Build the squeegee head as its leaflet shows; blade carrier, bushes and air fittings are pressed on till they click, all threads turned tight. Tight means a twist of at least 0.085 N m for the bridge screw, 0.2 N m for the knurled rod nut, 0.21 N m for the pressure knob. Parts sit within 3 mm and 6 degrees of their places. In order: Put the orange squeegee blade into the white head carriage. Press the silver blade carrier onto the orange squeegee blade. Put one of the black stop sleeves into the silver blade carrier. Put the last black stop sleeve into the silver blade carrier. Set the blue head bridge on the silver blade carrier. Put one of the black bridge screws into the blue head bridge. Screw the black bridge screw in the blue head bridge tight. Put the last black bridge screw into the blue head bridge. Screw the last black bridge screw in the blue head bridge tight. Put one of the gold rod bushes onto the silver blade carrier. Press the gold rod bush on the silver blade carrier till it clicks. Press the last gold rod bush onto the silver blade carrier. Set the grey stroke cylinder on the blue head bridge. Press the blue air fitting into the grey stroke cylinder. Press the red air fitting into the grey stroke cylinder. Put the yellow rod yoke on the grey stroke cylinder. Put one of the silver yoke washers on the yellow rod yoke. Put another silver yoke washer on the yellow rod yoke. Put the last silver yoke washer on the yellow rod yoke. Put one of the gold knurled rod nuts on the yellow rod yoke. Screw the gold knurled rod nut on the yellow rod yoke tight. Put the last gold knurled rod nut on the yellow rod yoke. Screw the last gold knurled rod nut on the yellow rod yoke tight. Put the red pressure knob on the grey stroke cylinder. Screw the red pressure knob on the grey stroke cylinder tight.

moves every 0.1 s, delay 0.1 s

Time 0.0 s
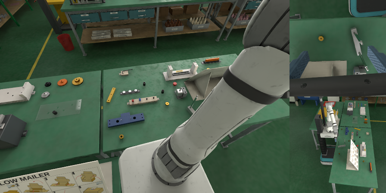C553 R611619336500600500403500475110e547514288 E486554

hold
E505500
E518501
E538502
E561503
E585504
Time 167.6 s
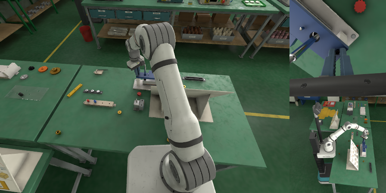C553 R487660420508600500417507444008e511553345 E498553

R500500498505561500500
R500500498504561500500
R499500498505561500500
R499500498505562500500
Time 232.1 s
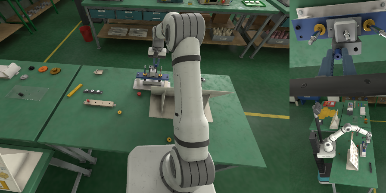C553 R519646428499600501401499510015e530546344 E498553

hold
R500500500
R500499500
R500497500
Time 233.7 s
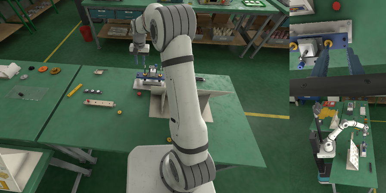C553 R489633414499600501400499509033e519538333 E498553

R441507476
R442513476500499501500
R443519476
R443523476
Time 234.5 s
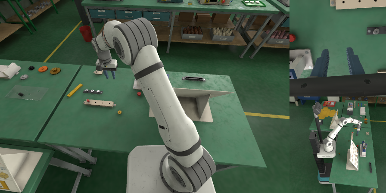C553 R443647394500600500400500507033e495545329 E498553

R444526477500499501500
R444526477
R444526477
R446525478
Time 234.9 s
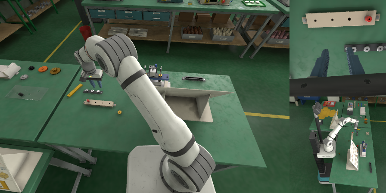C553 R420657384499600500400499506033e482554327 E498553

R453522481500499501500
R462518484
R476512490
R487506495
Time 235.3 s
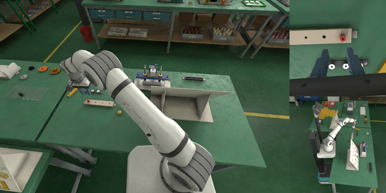C553 R403666377499600500400499505033e470566325 E498553

R495502498
hold
R500500500
hold
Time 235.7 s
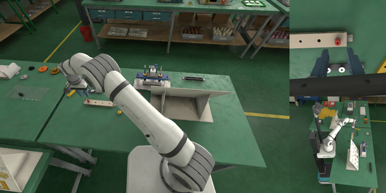C553 R401667376499600500400499505033e468568325 E498553

hold
R500504500
R500511500
R500521500500500499500
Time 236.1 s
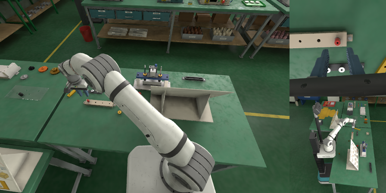C553 R400668376499600500400499505033e468569325 E498553

R500529500
R500531500
R500528500
R500519500
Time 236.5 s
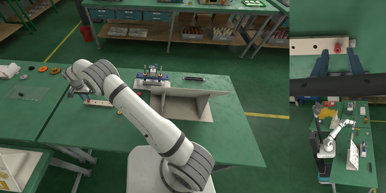C553 R401679376500600500400500505033e466575326 E498553

R500511500
R500504500
hold
R500500500
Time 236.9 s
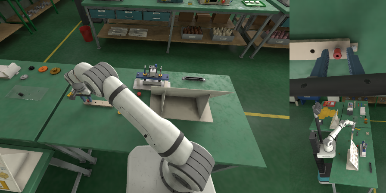C553 R400683376500600500400500505033e465578327 E498553

hold
hold
R500499500500499500468
hold
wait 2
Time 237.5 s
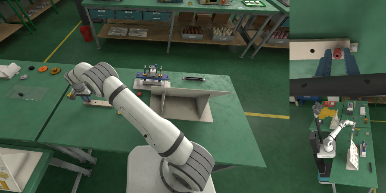C553 R400683376500600500400500504018e465578327 E498553

hold
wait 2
R500498500
R500494500
R500489500
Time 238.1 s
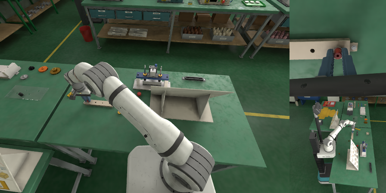C553 R400683376500600500400500504015e465578327 E498553

R502482501
R505476503
R513471508500501500500
R523469515
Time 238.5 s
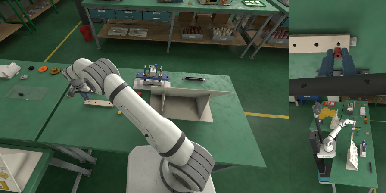C553 R402675377499600500400499504015e466574327 E498553

R533468524
R541468530
R546469533500501500500
R548469534
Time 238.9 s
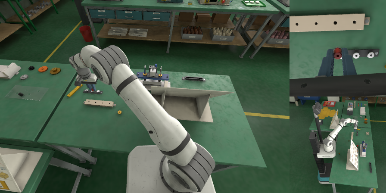C553 R415663387499600500400499505015e475564329 E498553

R548469534500501499500
R548469534
R548469534500501499500
R548469534
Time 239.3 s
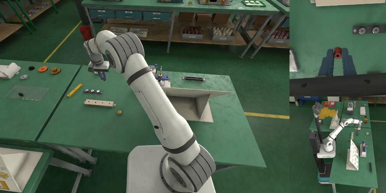C553 R434650401499600500400499506015e487556334 E498553

R548470534500501500500
R549471533
R550474531
R552480527
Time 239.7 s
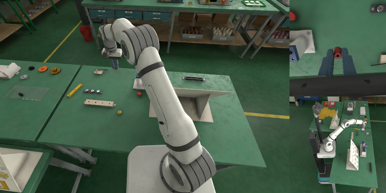C553 R453638415499600500400499507015e498552338 E498553

R554488522500501499500
R557494517
R560497513
R562499510500501500500
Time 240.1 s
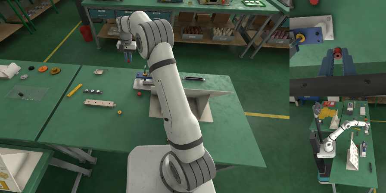C553 R475634424500600500400500508015e509550341 E498553

R561500508
R559501506
R552505504500501499500
R542511502
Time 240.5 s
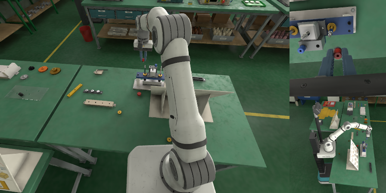C553 R500634428499600500400499509015e520546342 E498553

R527515502
R514517501
R505514500
R501510499
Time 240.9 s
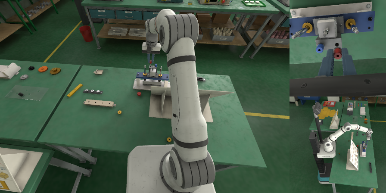C553 R510640429500600500400500510015e526547343 E498553

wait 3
R500500500
hold
hold
R500501500501500501500
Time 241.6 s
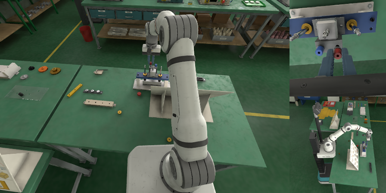C553 R510642429500600500400500510015e526547344 E498553

R500503499
R500505499
R500506500
R500506500
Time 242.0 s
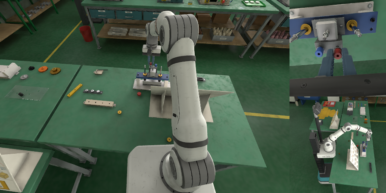C553 R510643429499600501401499510015e526547344 E498553

R500505500
hold
hold
hold
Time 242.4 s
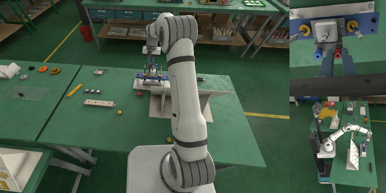C553 R510645428499600500401499510015e526548345 E498553

hold
hold
R500502500
R500505500
R500508500
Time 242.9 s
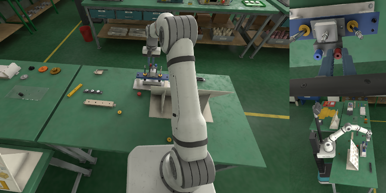C553 R510646429499600501400499510015e526548345 E498553

R500512500
R500515500
R500517500
R500517500
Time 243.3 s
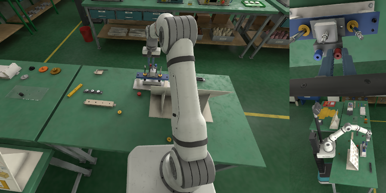C553 R509646429499600502401499510015e526548346 E498553

hold
R500511500
R500506500
R500502500
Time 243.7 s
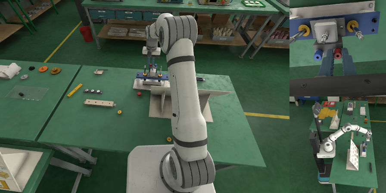C553 R510646429499600502401499510015e526548346 E498553

R500498500
hold
R500497500
hold
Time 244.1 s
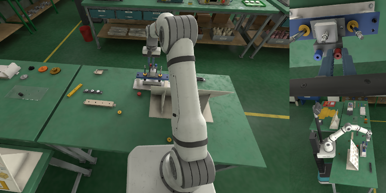C553 R510646428499600501401499510015e526548345 E498553

hold
hold
R500500500
R500501500
R500502500
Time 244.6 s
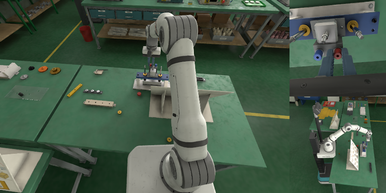C553 R510646428499600501400499510015e526548345 E498553

R500502500
R500503500
hold
hold
R500503500500500500510
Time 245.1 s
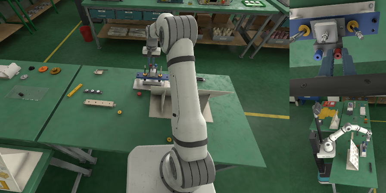C553 R510646429499600501401499510015e526548345 E498553

R500503500500500500508
hold
R500500500
hold
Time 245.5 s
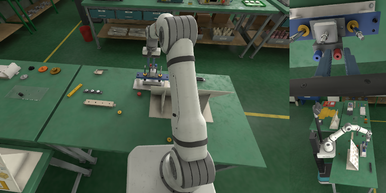C553 R510647428499600501401499510023e526548345 E498553

R500497500
R500493500
R500486500
R500476499
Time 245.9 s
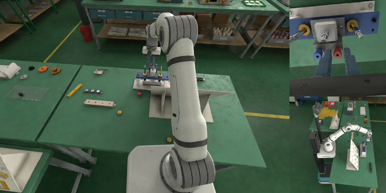C553 R510645428499600501401499510023e526548345 E498553

R500466499
R500458500
R500452500
R501453500
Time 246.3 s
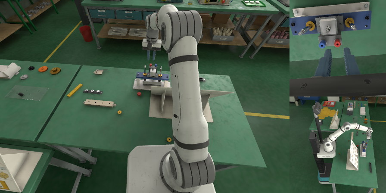C553 R510631428499600501401499510023e526544341 E498553

R501458499
R500469499
R500481500
R500491500
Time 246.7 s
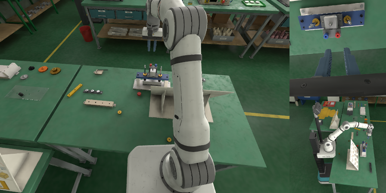C553 R510615428499600501400499510023e527540338 E498553

hold
hold
hold
B498500501
B493500506
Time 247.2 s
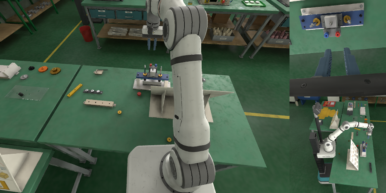C553 R510614428499600501400499510023e527540337 E498553

B486500513
B479500523
R499498498 B472499533
R498499498 B464500542
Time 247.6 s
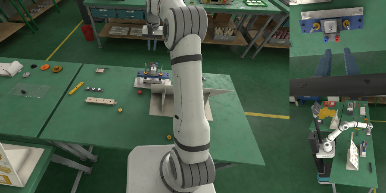C553 R510614428499600501400499510023e527540337 E498553

B457500550
B451500558
R499499499 B446500568
B441499577
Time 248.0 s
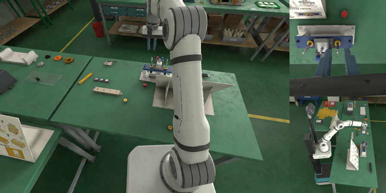C553 R509614428499600501400499510023e527540337 E498553

B438499586
R500499499 B436498593
B435497599
R499500499 B435496605
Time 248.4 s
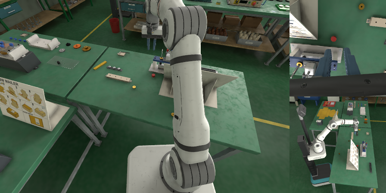C553 R509614428499600501400499510023e527540337 E498553

B436495607
B438496604
B439495603
B441495598
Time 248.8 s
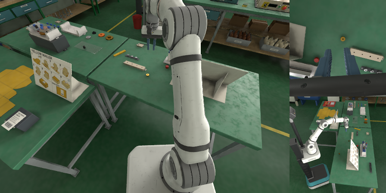C553 R509614428499600501400499510023e527540337 E498553

B446496593
B450496587
R500501502 B455495581
B460495573
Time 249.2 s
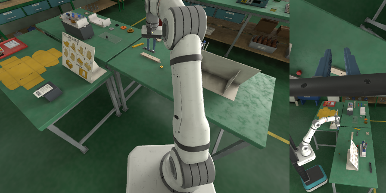C553 R509614428499600501400499510023e527540337 E498553

R502500500 B467496561
B474497551
R501501501 B481497542
B489498531
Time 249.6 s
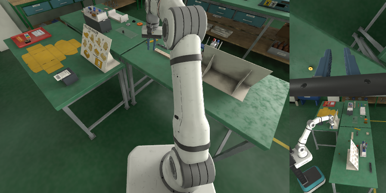C553 R509614428499600501400499510023e527540338 E498553

R501500501
R501501502
R502501501
hold
